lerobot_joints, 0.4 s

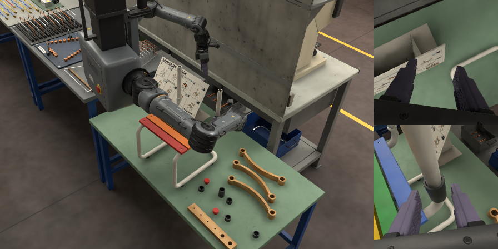R joints 86 83 -106 113 -33 33 -131, 426 -270 349, 16 80 -58, 98 -20 0, 45. L joints 103 22 -115 76 -64 20 -56, 598 128 352, 5 -17 -98, -38 -91 14, 55. Torso joints 475. Base. Camera -508 -1416 1593, 41 63 -66, 85 -52 3
{"right_j1.pos": 85.6, "right_j2.pos": 83.1, "right_j3.pos": -105.7, "right_j4.pos": 112.8, "right_j5.pos": -33.2, "right_j6.pos": 32.7, "right_j7.pos": -131.1, "right_grip.pos": 48, "left_j1.pos": 103.3, "left_j2.pos": 22.4, "left_j3.pos": -114.8, "left_j4.pos": 76.4, "left_j5.pos": -63.6, "left_j6.pos": 19.7, "left_j7.pos": -55.6, "left_grip.pos": 58, "t1.pos": 474.8, "forward.pos": 0.0, "left.pos": 0.0, "turn_left.pos": 0.0}

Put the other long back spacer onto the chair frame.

{"right_j1.pos": 80.7, "right_j2.pos": 85.5, "right_j3.pos": -107.6, "right_j4.pos": 102.2, "right_j5.pos": -34.5, "right_j6.pos": 42.1, "right_j7.pos": -138.1, "right_grip.pos": 52, "left_j1.pos": 103.3, "left_j2.pos": 22.4, "left_j3.pos": -114.8, "left_j4.pos": 76.4, "left_j5.pos": -63.6, "left_j6.pos": 19.7, "left_j7.pos": -55.5, "left_grip.pos": 58, "t1.pos": 474.8, "forward.pos": 0.0, "left.pos": 0.0, "turn_left.pos": 0.0}
